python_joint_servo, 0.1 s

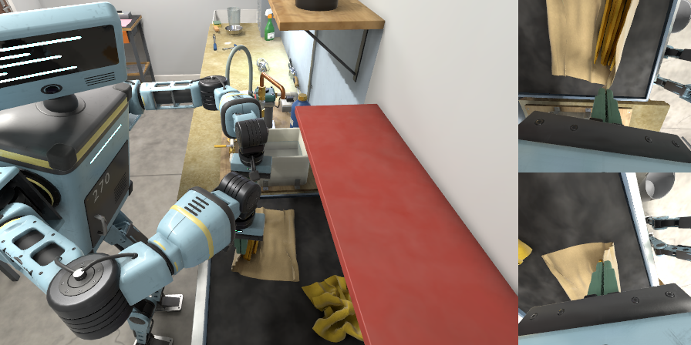R joints 115 34 -97 92 -82 88 -31, 507 -167 88, -2 0 -100, -100 2 2, 2. L joints 108 13 -85 79 92 -95 -25, 514 31 103, 0 -1 -100, -100 3 0, 1. Torso joints 482. Base. Camera 590 -599 746, -6 74 -67, 100 9 0
right.servo_j([2.000, 0.588, -1.691, 1.611, -1.431, 1.540, -0.538])
right.gripper.move(0.002)
left.servo_j([1.890, 0.232, -1.488, 1.383, 1.599, -1.665, -0.444])
left.gripper.move(0.001)
torso.move(0.482)
base.move(0.000, 0.000, 0.000)

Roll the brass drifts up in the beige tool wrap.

right.servo_j([1.997, 0.585, -1.691, 1.606, -1.432, 1.539, -0.539])
left.servo_j([1.888, 0.229, -1.489, 1.377, 1.597, -1.664, -0.448])
left.gripper.move(0.000)
